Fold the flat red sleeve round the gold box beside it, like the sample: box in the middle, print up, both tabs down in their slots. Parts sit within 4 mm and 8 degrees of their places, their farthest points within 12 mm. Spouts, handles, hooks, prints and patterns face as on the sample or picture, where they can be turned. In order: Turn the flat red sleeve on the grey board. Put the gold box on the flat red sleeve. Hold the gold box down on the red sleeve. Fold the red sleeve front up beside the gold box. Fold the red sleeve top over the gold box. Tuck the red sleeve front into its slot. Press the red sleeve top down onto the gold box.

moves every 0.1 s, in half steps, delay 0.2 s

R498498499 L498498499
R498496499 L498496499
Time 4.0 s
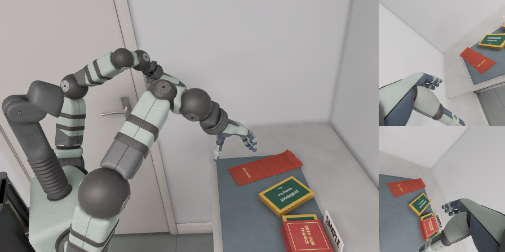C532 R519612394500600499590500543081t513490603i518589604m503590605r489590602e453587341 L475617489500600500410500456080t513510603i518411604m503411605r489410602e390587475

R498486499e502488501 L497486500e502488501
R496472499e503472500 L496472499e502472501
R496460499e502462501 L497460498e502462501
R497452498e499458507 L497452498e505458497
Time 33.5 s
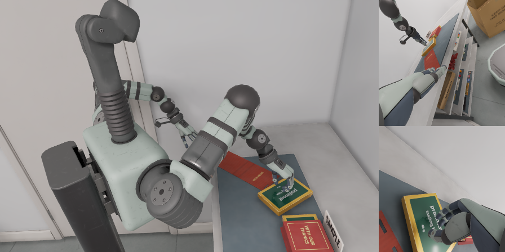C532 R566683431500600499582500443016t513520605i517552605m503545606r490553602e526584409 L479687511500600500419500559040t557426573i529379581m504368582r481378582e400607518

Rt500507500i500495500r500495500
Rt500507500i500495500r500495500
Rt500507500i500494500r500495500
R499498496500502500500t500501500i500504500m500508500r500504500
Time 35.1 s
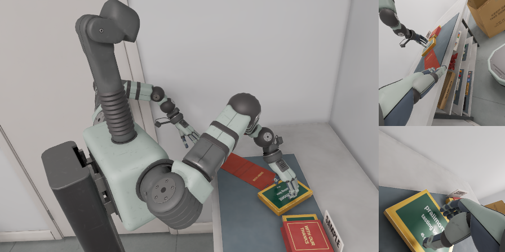C532 R568685429500600500553500415070t513498605i517581606m503581605r490581602e528592412 L479687511500600500419500559040t557426573i529379581m504368582r481378582e400607518

Rt500496499i500503499m500503500r500504500
Rt500495498i500504498m500504499r500505499
Rt500491496i500509496m500509497r500509497
Rt500489495i500511495m500511495r500510495
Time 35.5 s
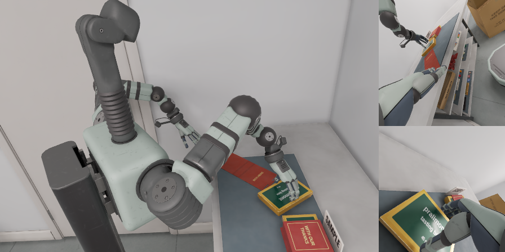C532 R568685429500600500549500413081t513492604i518587605m503587605r489588602e528593412 L479687511500600500419500559040t557426573i529379581m504368582r481378582e399607518

Rt498489494i500511493m500512493r500511493
Rt498490494i500510494m500510494r500510493
hold
Rt501496497
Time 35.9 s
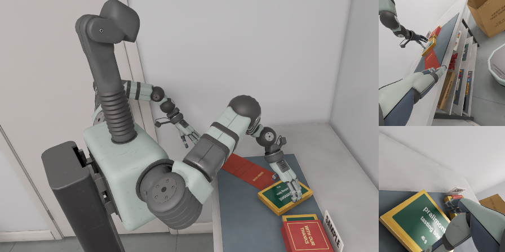C532 R568685429500600500550500413081t511479598i518599598m503600599r489600596e528593412 L479687511500600500419500559040t557426573i529379581m504368582r481378582e399607518

Ri500501499
hold
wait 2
R497510497
R497522497
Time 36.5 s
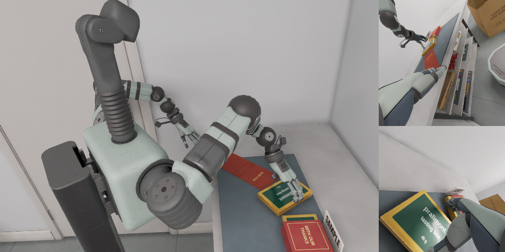C532 R568685429500600500550500413081t512475595i518603596m503603597r489604593e528593412 L479687511500600500419500559040t557426573i529379581m504368582r481378582e400607518

R499532499
R497536497
R497526497
R499512499
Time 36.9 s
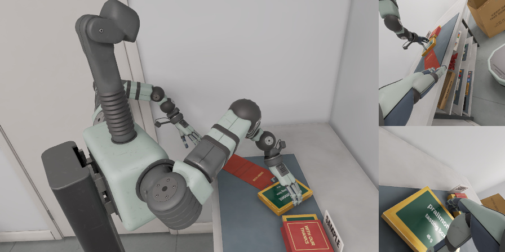C532 R568692429500600500550500413081t512475595i518603596m503603597r489604593e528598414 L479687511500600500419500559040t557426573i529379581m504368582r481378582e400607518

R499504496
hold
hold
Rt500501501
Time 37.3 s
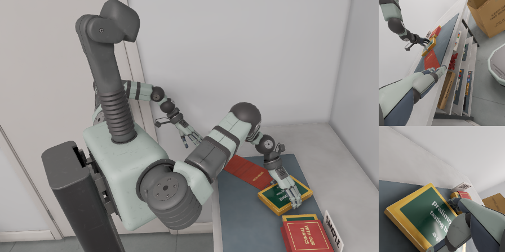C532 R568694429500600500550500413081t512475594i518603596m503603597r489604593e528600414 L478687511500600500419500559040t557426573i529379581m504368582r481378582e399607518

Rt500499499i500498501m500498501r500500501
Ri500495504m500495504r500496503
Rt500499499
Rt500499500i500499501m500495504r500495504
R499500499t500499499i500500499m500494503r500495503
Rm500494503r500495503
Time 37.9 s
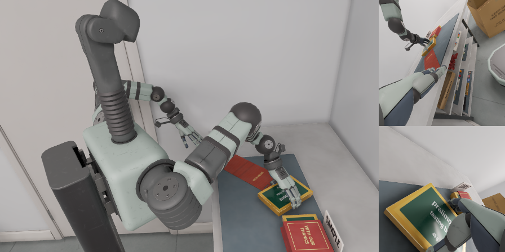C532 R568693429500600500550500413081t512474593i518601598m503599600r489601596e528599414 L478687511500600500419500559040t557426573i529379581m504368582r481378582e400607518

Rt500501500i500497502m500498500r500494504
Rt500505503i500495503m500498500r500495503
Rt500509506i500492504m501497500r500498501
Rt500510506i500492503m501495501r500496501
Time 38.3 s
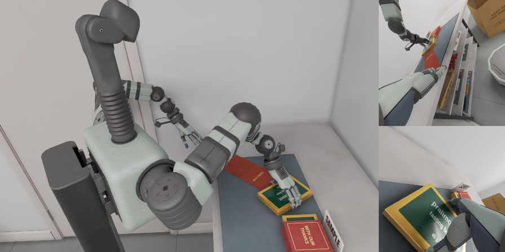C532 R568693429500600500550500413081t512473593i518599598m503596602r489596600e528600414 L479687511500600500419500559040t557426573i529379581m504368582r481378582e400607518

Rt500507504
Rt499507503i500491504m500492503
Rt499505502
hold
hold
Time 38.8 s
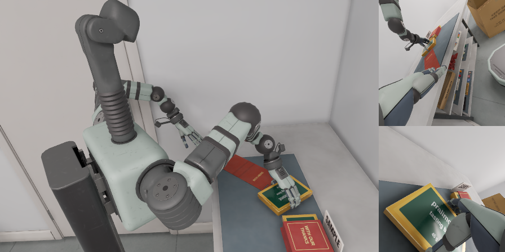C532 R568693429501600500550499413081t513481598i518597599m503595603r489595599e528600414 L478687511500600500419500559040t557426573i529379581m504368582r481378582e400607518

R500496497
R500488497
R500474497t498502500m500493501r501496501
R497462497500496500500
R496460499500486500500
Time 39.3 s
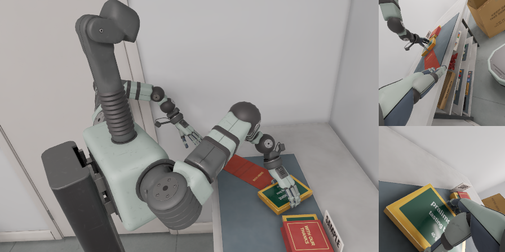C532 R568692429500600500550500413081t514481599i518596600m503594603r489595600e528598414 L479687511500600500419500559040t557426573i529379581m504368582r481378582e400607518

R494466503501476501500
R493476510500464500500
R491484511501452499500t496501500m501492501r500497501
R490490513501446499500
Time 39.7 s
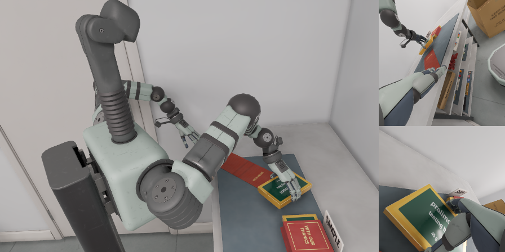C532 R567684430500600500561500421081t514481598i518596600m503594603r490594600e527589411 L478687511500600500419500559040t557426573i529379581m504368582r481378582e399607518

R490492513500444500500
R489494514500444500500
R489496514500444500500
R489498514500442500500
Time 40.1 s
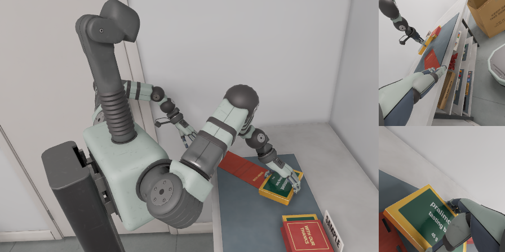C532 R565683434500600500588500452081t513481598i518596600m503594603r490594600e525582408 L478687511500600500419500559040t557426573i529379581m504368582r481378582e400607518

R489498514503442500500
R489500514503442500500
R489500514500442500500
R489500514500442500500m501492502r501496502
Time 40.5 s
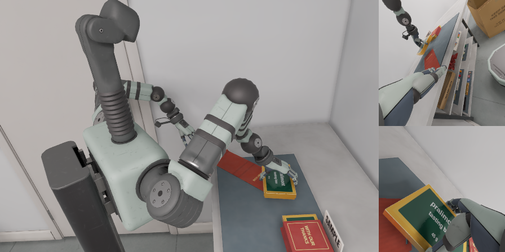C532 R563683437500600500600500495081t513481598i518596600m503594603r490594600e525577404 L478687511500600500419500559040t557426573i529379581m504368582r481378582e400607518

R490500516501442499500
R489500514501442499500
R489500514500440500500t498502501r500494502
R487500516501440501500
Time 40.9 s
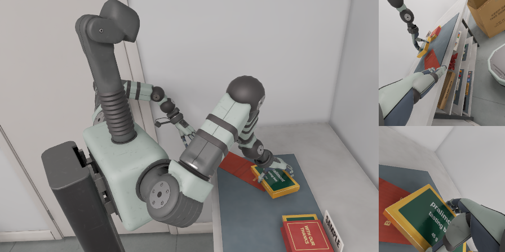C532 R560683441500600500592500539081t513481598i518596600m504594603r490595600e529574398 L478687511500600500419500559040t557426573i529379581m504368582r481378582e400607518

R490500516501440501500
R490500516500440500500
R489500514501440499500
R487500516501440499500
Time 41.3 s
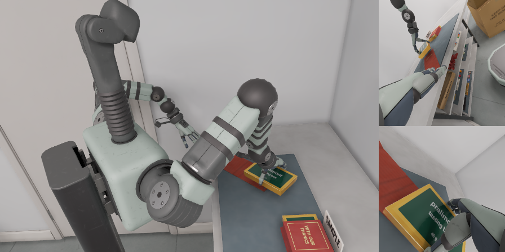C532 R558684445499600500565500576081t514481598i518596600m504594604r490594600e534575391 L479687511500600500419500559040t557426573i529379581m504368582r481378582e400607518

R487500516500442500500
R489500514500442500500
R489500514501440499500
R489500514501440499500
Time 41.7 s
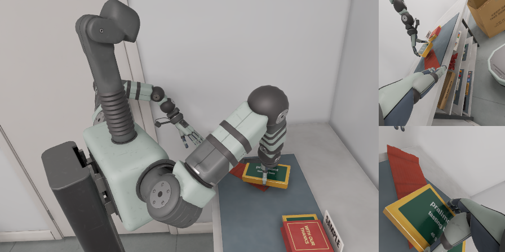C532 R555684449500600500526500597081t514481598i518596600m504594604r490594600e538578388 L479687511500600500419500559040t557426573i529379581m504368582r481378582e399607518

R487502516500442500500
R489504514500442500500
R490506513500442500500
R490508513500444500500
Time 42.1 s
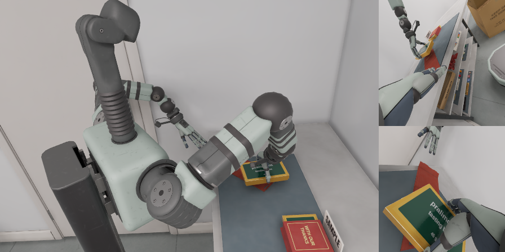C532 R553685453500600500480500598081t514481598i518596600m504594604r490594600e540584390 L479687511500600500419500559040t557426573i529379581m504368582r481378582e399607518

R490512510501448501500
R491514508501456501500
R491514508501464499500
R493508507501476499500t496502500i500492503m500492501r501494502
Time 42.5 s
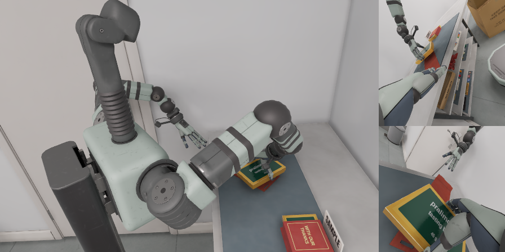C532 R551688456499600500442500582081t514481598i518596600m504594604r490594600e542593395 L479687511500600500419500559040t557426573i529379581m504368582r481378582e399607518

R496504501500490500500
R499500499500496500500
hold
hold
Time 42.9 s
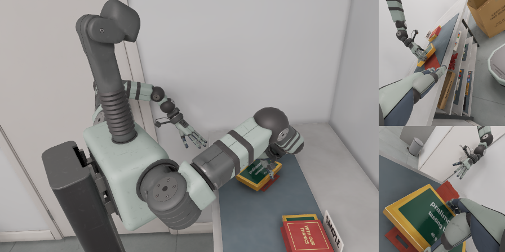C532 R550690458500600500430500572081t514481598i518596600m503593603r490594600e541596398 L479687511500600500419500559040t557426573i529379581m504368582r481378582e399607518

R496506501
R494514503
R496514501
R500510500t498502501i500494502m500495501r501495502
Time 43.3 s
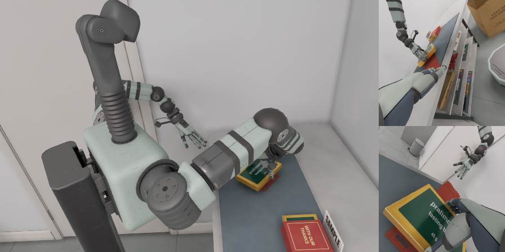C532 R550691458500600500430500571081t513481598i518596600m503593603r490594600e541598398 L479687511500600500419500559040t557426573i529379581m504368582r481378582e399607518

R500506497t499500500i500498501m500498500r500498501
Rt500499500i500501500m500501500r500501500
Rt498499500i500501500r500501499
Rt499499499i500500499m500500499
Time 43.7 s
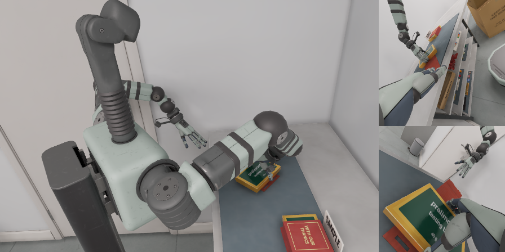C532 R550693459500600500430500571081t514480598i518597600m503594603r490594600e542599399 L479687511500600500419500559040t557426573i529379581m504368582r481378582e399607518

Rt502499499i500499500m500500499r500500499
Rt500498497i500501498m500502497r500502498
Rt499495496i500505497m500507495r500505496
Rt496495495i500505496m500509493r500507495
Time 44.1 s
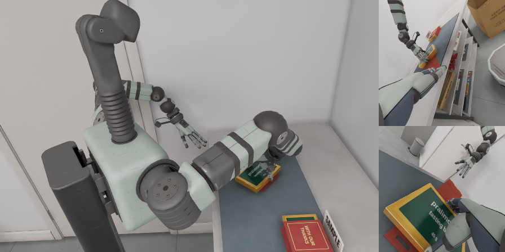C532 R550693459500600500430500571081t515478597i518599598m503597602r490597599e541599399 L479687511500600500419500559040t557426573i529379581m504368582r481378582e399607518

Rt497494495m500507495r500508495
Rt499498498i499501499m500502498r500504497
Rt501501501m500499501r500501499
hold
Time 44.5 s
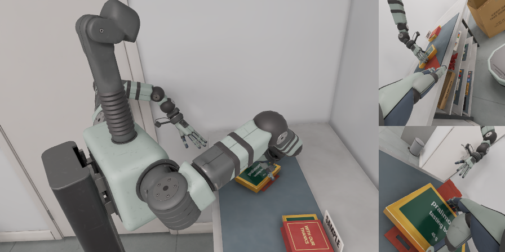C532 R550693459500600500430500571081t512472592i518604595m503604596r490604593e541599399 L479687511500600500419500559040t557426573i529379581m504368582r481378582e399607518

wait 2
R497486497t500497498i500503498m500504497r500504497 L504504493
R497474497500504500500t501495495i500507495m500507494r500507495 L509510489
R490466490500514500500 L509510489
R480466483499528499500t500498497 L504508490
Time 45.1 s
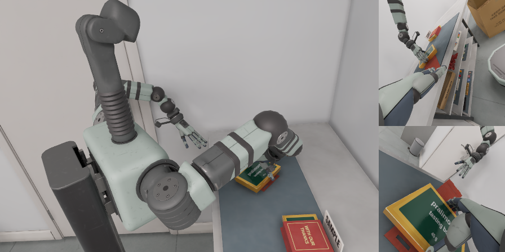C532 R550691459500600500430500572081t512472592i517605594m503605595r490606592e541597398 L479688510500600500419500559040t557426573i529379581m504368582r481378582e401606519

R472474474497542500500e489438475 L501502493
R465482470497552500500
R463486469497558500500
R463488469496560499500
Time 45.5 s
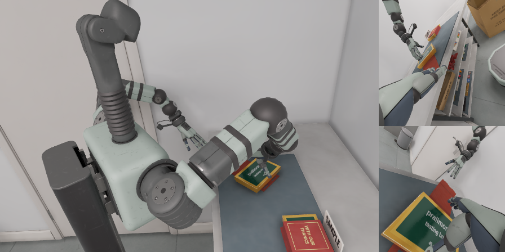C532 R545686455500600499451501587081t513469588i517610590m503610591r490611588e538583393 L480689509500600500419500559040t557426573i529379581m504368582r481378582e402606519

R463488469496558499500
R462490467497558500500
R462496467497558500500
R462500467497558500500
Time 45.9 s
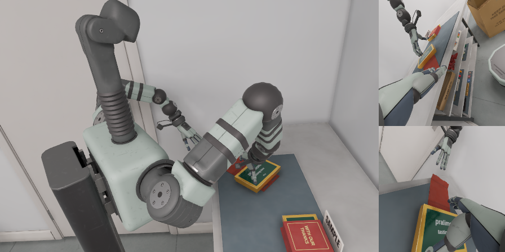C532 R537683449500600496494504600081t513469588i517610590m503610591r490611588e532573391 L480689509500600500419500559040t557426573i529379581m504368582r481378582e402606519

R460504469496560501500
R463506469497560503500
R463508469497560503500
R462508467497558503500e449502548
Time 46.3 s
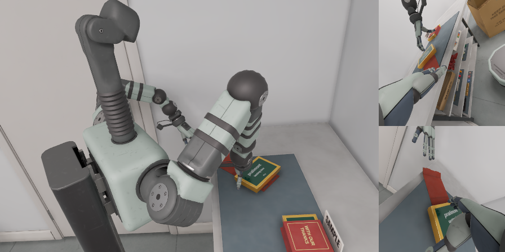C532 R528683442497600494538506592081t513469588i517610590m503610591r490611588e522567398 L480689509500600500419500559040t557426573i529379581m504368582r481378582e403606519

R468506470497552500500e473512535
R475506474499544501500e487516527
R486502486499528501500e499514516
R494500492e507510504
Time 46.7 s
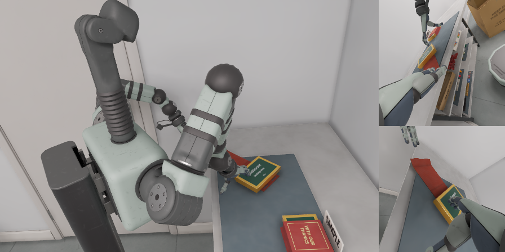C532 R521685436494600494572508569081t513469588i517610590m503610591r490611588e515569406 L480689509500600500419500559040t557426573i529379581m504368582r481378582e403606519

R499500496e507506499
hold
hold
hold
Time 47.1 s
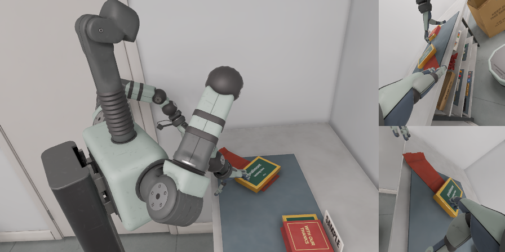C532 R519685435493600494577509563081t513469588i517610590m503610591r490611588e516570406 L480689509500600500419500559040t557426573i529379581m504368582r481378582e403606519

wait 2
Rt503502502i501501499
Rt520516510i503504497m500504500r499501499
Rt544545509i507509493m501512498r497505497
Rt549576495i509510491m501515496r494510494
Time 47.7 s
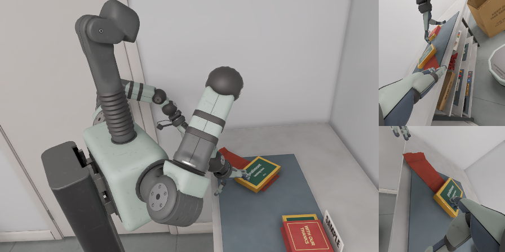C532 R519685435493600494577509563081t517472591i518611589m503611591r490611588e516570406 L480689509500600500419500559040t557426573i529379581m504368582r481378582e403606519

Rt528589476i508508491m501516492r493510494
Rr494508493
Rt493534485
Rt492512496i501501499
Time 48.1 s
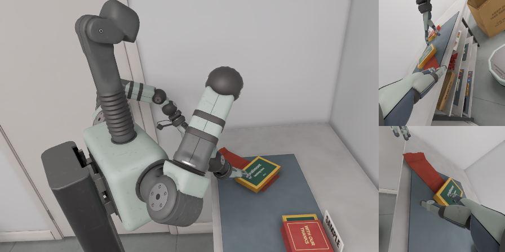C532 R519685435493600494577509563054t566559579i528622579m504631583r482623580e516570406 L480689509500600500419500559040t557426573i529379581m504368582r481378582e403606519

Rt496505498
R500506497t497504498e510510504
R500518497e524528507
R497526497500502500500e531538509
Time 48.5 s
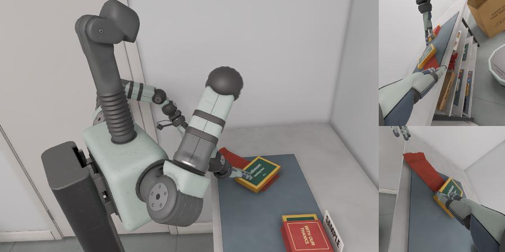C532 R519686435493600494577509563043t559572574i529623578m504632582r481622581e516571407 L480689509500600500419500559040t557426573i529379581m504368582r481378582e403606519

R494526494e524536510
R494522492e517532511
R492520491e516528510
R493516493e513524507
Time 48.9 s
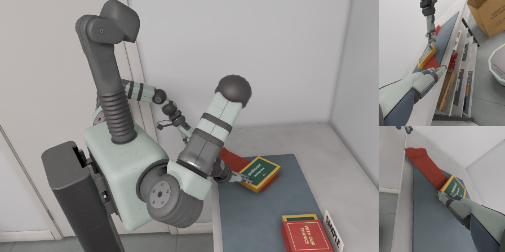C532 R519691434493600494577509563041t558573573i529623578m504632582r481622581e522578409 L481689509500600500419500559040t557426573i529379581m504368582r481378582e403606519

Re504514504
R499506496m501497504
Rr499501498
Rm501496505
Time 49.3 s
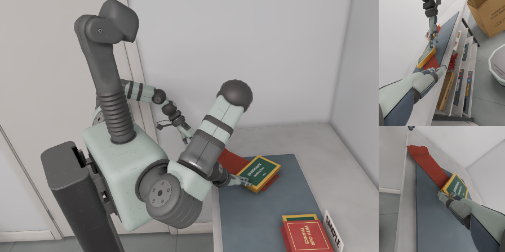C532 R518693434495600495577507563042t558573573i529623578m504634579r481624579e522581410 L480689509500600500419500559040t557426573i529379581m504368582r481378582e403606519

R499504496499500504500m501496506r499501498
Rm501495507
Rr499501497
Rm501494508r499501497
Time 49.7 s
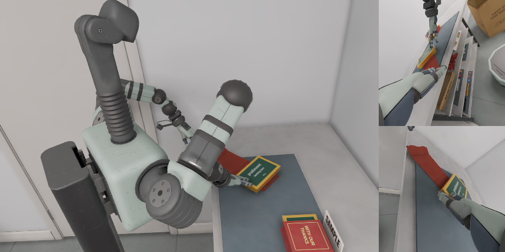C532 R518693434495600496577507563042t558573573i529623578m505634579r481624579e522581410 L480689509500600500419500559040t557426573i529379581m504368582r481378582e403606519

Rr499501497 L500502497i500500499m501502502r500499499
R496506496m500494508r499501496 L500514497i500498498m501500500r500498497
Rr499501495 L501526496t499499499i500501500m500503504r500501501
R496508496m500493509r499502494 L503538492t498498499i500503503m500509509r501505505
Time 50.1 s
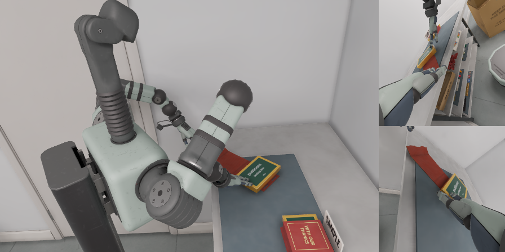C532 R518693434495600496578507563042t558573573i529623578m505634579r481624579e522581410 L480691509501600500419500559039t557426573i528380582m505369584r481378581e403606519

Rr499501496 L506542489t498498499i499508508m500514514r501508508
Rm501492511r500500501 L511530486t497498499i499507506m500513512r501508507
R497508494m501491511r501498505 L517516480t502501500i500495495m500495495r499495494
Rr501499504 L520504477
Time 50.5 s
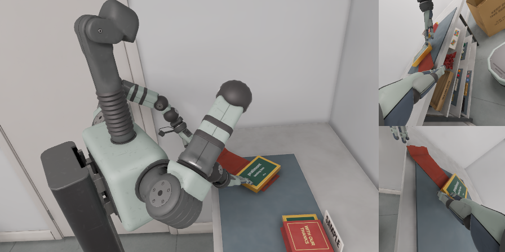C532 R518693434495600496578506563042t558573573i529623578m505634579r480626575e522581411 L482699507500600500419500559027t555424572i527389591m505381596r482388592e409607521

Rm500491511 L521494476t503502501
R496508496 L520480477i501497496
Rm500492509 L521466479m500498498
Rm500492509 L521452476
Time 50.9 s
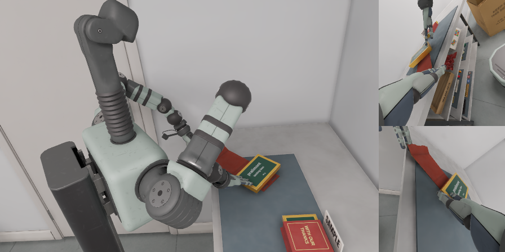C532 R518693434496600497578505563041t558573573i529623578m505632582r481625578e521581411 L486698502500600500419500559036t558426573i528381583m505373588r481382586e413606521

Rm501492508 L524440473
Rm501492508 L531432469500502500500m500499499
Rm501493507 L538432462500504500500
Rm501494506 L547440456500506500500m500498498
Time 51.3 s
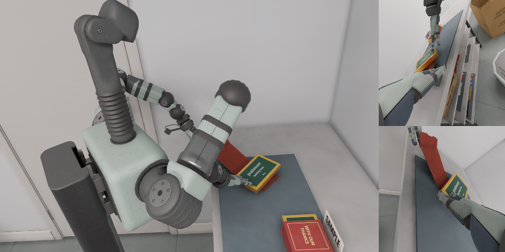C532 R518693434496600497578505563041t558573573i529623578m504632582r481624578e521581411 L492686497501600500420500559036t558426573i528383585m505372588r481382586e415600520

Rm501494505 L552452451500506500500m500499499e555470493
Rm501495504 L561466445501508501500i500499499m500501501r500499499e571474492
Rm501495504 L567474439503508503500m500504503e586474485
L571476435504508504500m500502501
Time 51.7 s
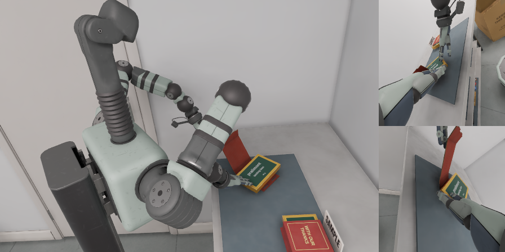C532 R518693434496600497578505563042t558573573i529623578m505633580r481624578e521582411 L503675487500600500423500563036t558426573i528383585m505372588r481382586e427593519

Rm501493508 L575476434507508507500i500502502m500503502r500502502
Rm501492510 L581480437511508511500i499505505m500504504r501505505
Rm501492511 L586486445513506513500i499506505m500507507r501506505
Rm501491512 L592496456514506514500i499505504m499512509r501506504
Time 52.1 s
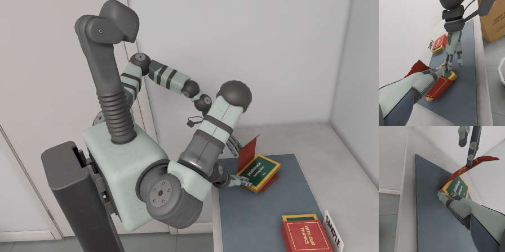C532 R518693434495600496578506563042t558573573i529623578m505633579r481625578e522582411 L520670473494600506427491568031t558426573i528385587m505379593r482384588e450585510

Rm501492511 L592506465516506516500i499504503m499510507r501505503
L586520473517504517500i499505502m499508504r501505503
Rm500491511 L576526478517504517500i499505502m499508504r501506502
Rm500491512 L559530480516502513500i499508503m500508503r500507502
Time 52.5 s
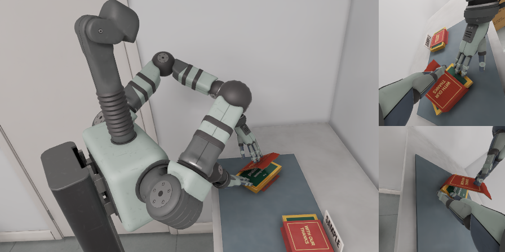C532 R518693433495600496578506563042t558573573i529623578m505634579r481625578e521581411 L539672466482597518432475569020t558426573i526393595m505392603r483394597e474584492

Rm500490512 L540532483511500509500i499507503m500509503r501510503
Rm500490513 L524528487507500504500i499509504r500505502
Rm500489513 L513524490504500501500i500505502m499500500r500503501
L506520494i500504502m499505502r501504502
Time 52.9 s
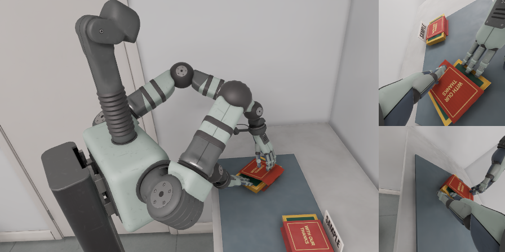C532 R519693433496600497577505563042t558573573i529623578m505634580r481625578e521581411 L549678462475593526436464567010t558426573i525403598m505403607r484404600e486591479

Rm500488513 L504514496500500500500i499508503m500511503r501509503
Rm500488513 Lt499500500i498511503m500514503r502512503
Rm500488514 L499502499t500501500i500502500m500496499r500501500
Lm500490497r500497499
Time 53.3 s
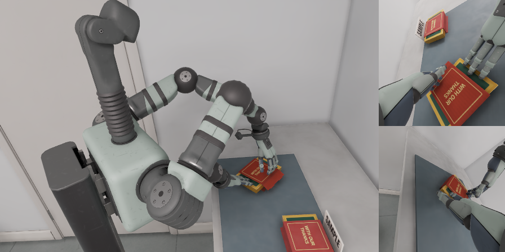C532 R519693434496600497578505563042t558573573i529623578m505633580r481625578e521581411 L550681461474593527436463567001t557426573i524412602m505412609r485412603e488593477

Rm499488514 Lt501500500m500487496
Rm499487514 Li500498500m500491497
Lm500494498
Rm500487514
